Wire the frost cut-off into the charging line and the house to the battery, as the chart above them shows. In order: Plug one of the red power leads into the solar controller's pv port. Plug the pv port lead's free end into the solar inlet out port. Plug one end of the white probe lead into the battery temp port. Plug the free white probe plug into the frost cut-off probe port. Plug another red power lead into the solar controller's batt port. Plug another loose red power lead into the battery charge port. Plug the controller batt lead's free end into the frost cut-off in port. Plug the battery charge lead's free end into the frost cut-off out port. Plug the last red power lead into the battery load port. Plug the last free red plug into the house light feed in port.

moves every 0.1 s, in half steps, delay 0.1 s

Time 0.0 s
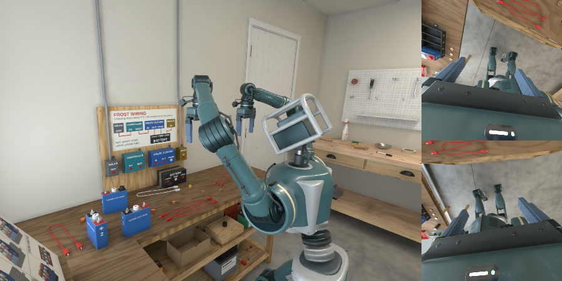C513 R544556526500600499563500577110e613527542 L490550467501600500564499577110e505531403

hold
R500496500 L500496500
R500488500e500488500 L500488500e500488500
R500478500e500476500 L500478500e499476498
R500468500e501464502 L500468500e499466498
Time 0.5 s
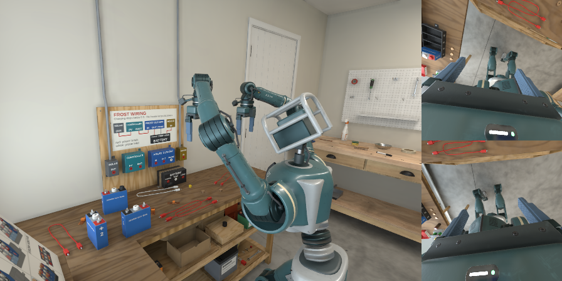C513 R544554526500600499563500577110e613526541 L490549467501600500564499577110e505530403

R500458500e500460500 L500458500e500460500
R500448500e496458497 L500448500e502456504
R500450500e496458497 L500450500e502456504
R500458500e500460500 L500458500e500458500
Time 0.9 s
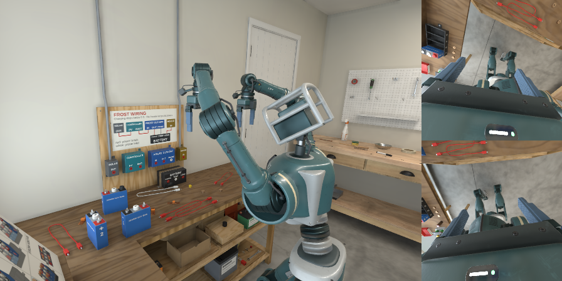C513 R544545526500600499563500577110e613517541 L490540467501600501563499577110e505522403

R500462500e500460500 L500462500e500460500
R500460500e500460500 L500460500e500460500
R500458500e500460500 L500458500e501458502
R500460500e500460500 L500460500e500460500
